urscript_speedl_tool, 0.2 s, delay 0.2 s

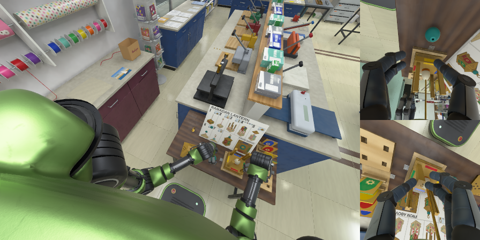R 430 802 170, -5 100 5, -100 -5 -5, 20, tips 0 -15 146, 12 27 146, -12 17 148. L 236 842 255, 38 91 -15, 32 2 95, 55, tips 0 37 145, 12 -36 147, -12 -36 146. Base. Camera 984, 0 83 55, 100 0 0

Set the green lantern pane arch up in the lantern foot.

speedl(in_tool([0.000, 0.000, 0.000, 0.00, 0.00, 0.00]), a=5) # right
rq_move(186) # right
set_thumb([0.000, 0.000, 0.000]) # right
set_index([0.000, -0.018, 0.000]) # right
set_middle([0.000, -0.006, -0.001]) # right
speedl(in_tool([0.000, 0.000, 0.000, 0.00, 0.00, 0.00]), a=5) # left
rq_move(143) # left
set_thumb([0.000, 0.000, 0.000]) # left
set_index([0.000, 0.000, 0.000]) # left
set_middle([0.000, 0.000, 0.000]) # left
set_base([0.000, 0.000, 0.00])
